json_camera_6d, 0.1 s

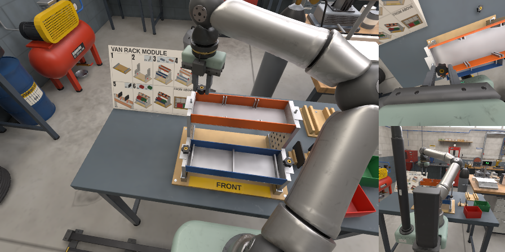R 39 -118 578, 0 63 78, 93 29 -24, 29. Base. Camera 681, 0 -63 -78
{"arm": {"position": [0.039, -0.118, 0.578], "rotation": [0.375, -0.721, 0.582, 0.927, 0.289, -0.238], "gripper": 0.029}, "base": [0.000, 0.000, 0.000]}

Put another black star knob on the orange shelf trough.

{"arm": {"position": [0.012, -0.116, 0.583], "rotation": [0.284, -0.744, 0.604, 0.959, 0.224, -0.175], "gripper": 0.000}, "base": [0.000, 0.000, 0.000]}
